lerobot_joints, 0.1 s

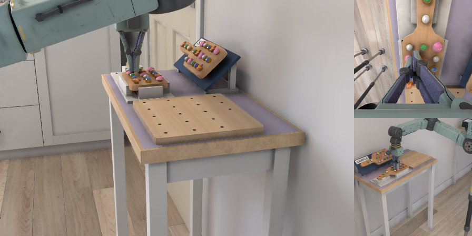R joints -2 105 -87 95 -76 92 5, 559 409 56, 1 0 -100, 100 4 1, 0. Torso joints 544. Camera 412 -730 317, 21 92 -34, 97 -23 0
{"j1.pos": -2.1, "j2.pos": 104.6, "j3.pos": -86.8, "j4.pos": 95.0, "j5.pos": -75.5, "j6.pos": 91.8, "j7.pos": 5.2, "grip.pos": 0, "t1.pos": 544.3}

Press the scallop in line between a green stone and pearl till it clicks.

{"j1.pos": -2.1, "j2.pos": 104.2, "j3.pos": -87.2, "j4.pos": 95.1, "j5.pos": -75.8, "j6.pos": 91.5, "j7.pos": 5.2, "grip.pos": 0, "t1.pos": 544.1}
